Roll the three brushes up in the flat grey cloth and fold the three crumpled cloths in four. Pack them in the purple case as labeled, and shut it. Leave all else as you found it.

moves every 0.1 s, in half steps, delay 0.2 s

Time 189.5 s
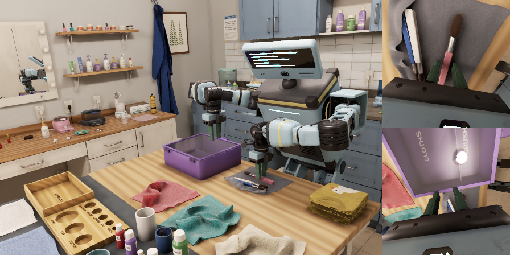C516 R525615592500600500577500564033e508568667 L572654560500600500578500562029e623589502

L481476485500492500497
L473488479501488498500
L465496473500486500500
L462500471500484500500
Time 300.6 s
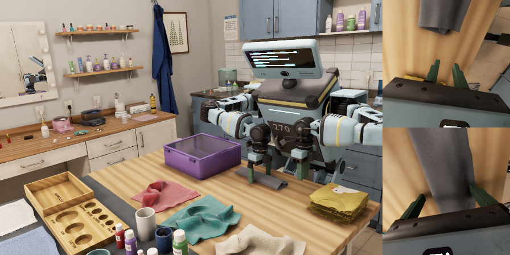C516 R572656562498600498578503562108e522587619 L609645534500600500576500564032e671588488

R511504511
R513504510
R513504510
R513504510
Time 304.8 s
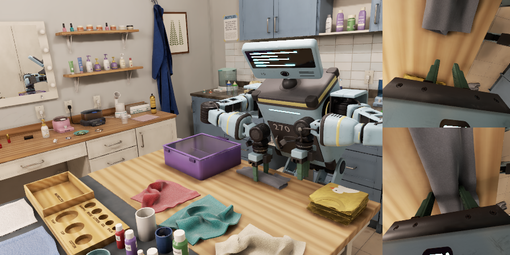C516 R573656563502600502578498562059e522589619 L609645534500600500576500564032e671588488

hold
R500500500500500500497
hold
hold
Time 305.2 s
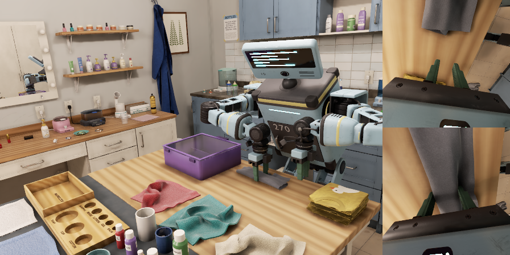C516 R573656563502600502578498562054e522589619 L609645534500600500576500564032e671588488

R500500500500500500496
R500500500500500500509
R500502500499500502497
R500502500499500502497
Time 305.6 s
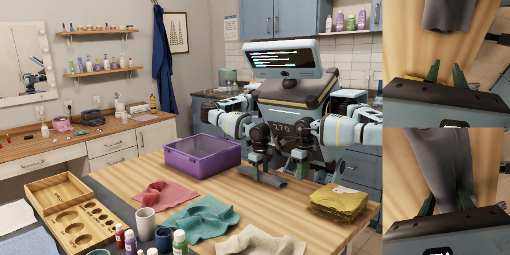C516 R573655563502600502578498562050e522588619 L609645534500600500576500564032e671588488

R500500500500500500500
R500500500500500500497
hold
R500500500500500500497
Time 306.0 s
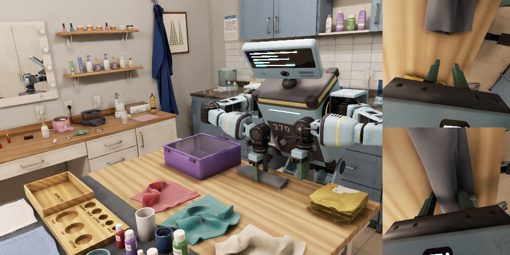C516 R573656563501600501578498562050e522589619 L609645534500600500576500564032e671588488

R500502500
R500504500500500500497
R500506500
R500506500500500500497
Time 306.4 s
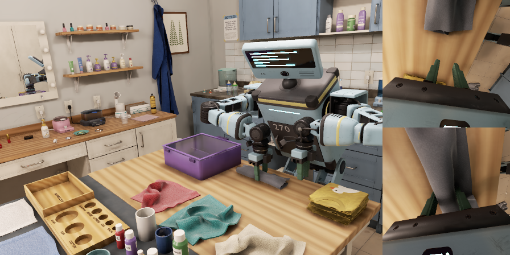C516 R573656563501600501578498562042e522589619 L609645534500600500576500564032e671588488

R500506500
R500506500500500500497
R500508500
hold
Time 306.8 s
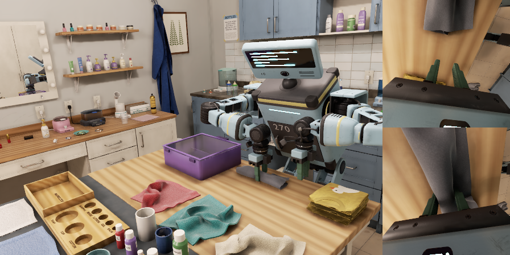C516 R573657563501600501578498562035e522589619 L609645534500600500576500564032e671588488

R499506502500500500496
R500506500500500500509
R502506501
hold
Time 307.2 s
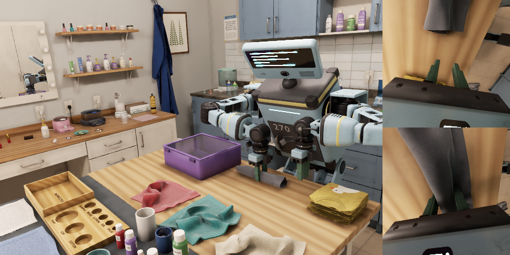C516 R573656562501600501578499563035e522589619 L609645534500600500576500564032e671588488

hold
hold
hold
hold
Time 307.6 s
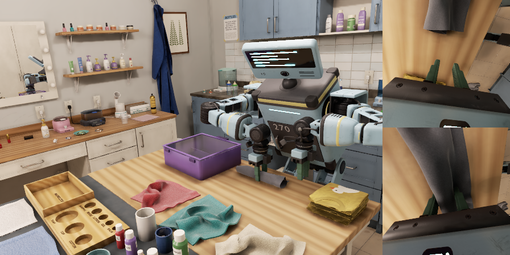C516 R573657562501600500578499563036e522589619 L609645534500600500576500564032e671588488

hold
R500506503502500501507
hold
hold
hold
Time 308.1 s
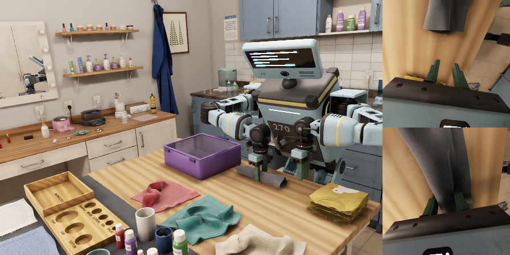C516 R573657562501600501578499563035e522589619 L609645534500600500576500564032e671588488

hold
R500498500500500500500
R500494500
R500486500499500502507
R502480501498500503507
R500476500493500509507
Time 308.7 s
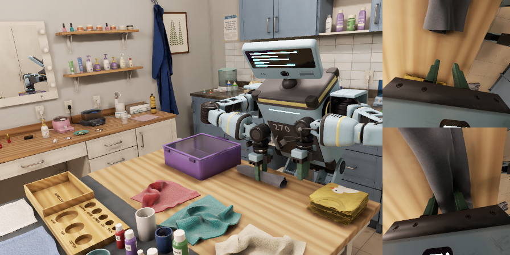C516 R573656562501600501578499563034e522588619 L609645534500600500576500564032e671588488

R500476500486500515507
R500476500484500518507
R500480500485500519507
R500482500485500519507
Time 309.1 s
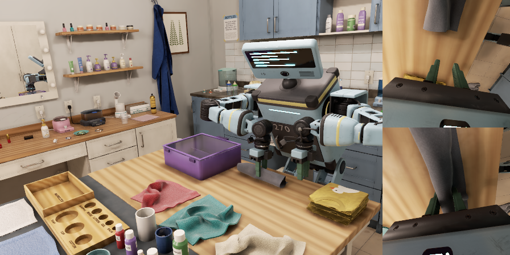C516 R573651562493599493578510562027e522583619 L609645534500600500576500564032e671588488

R500484500485500519507
R502484501485500519507
R503486502485500519507
R502486501485500519507
